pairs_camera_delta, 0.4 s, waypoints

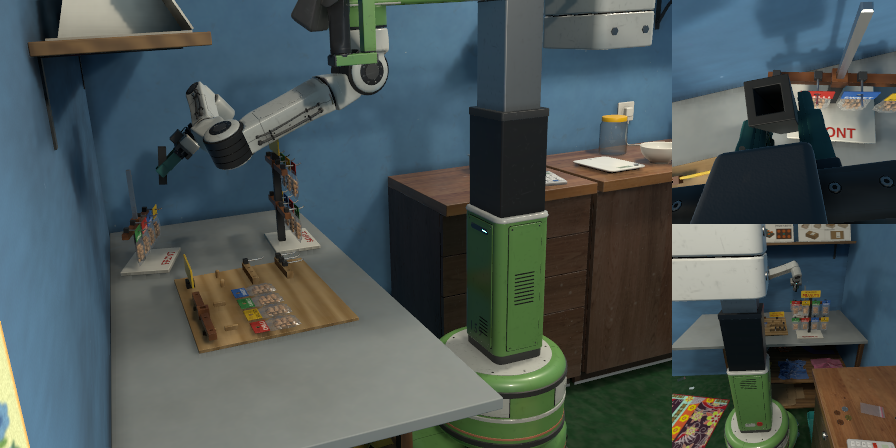R -486 -151 1832, -70 72 2, -26 -28 92, 25. Base. Camera 1459, -6 -96 -29

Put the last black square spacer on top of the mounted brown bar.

position x=-98 y=-63 z=+42 rotation rx=+0.4 ry=+9.6 rz=-2.1 grip=-11 | base forward=+0 left=+0 turn_left=+0.0
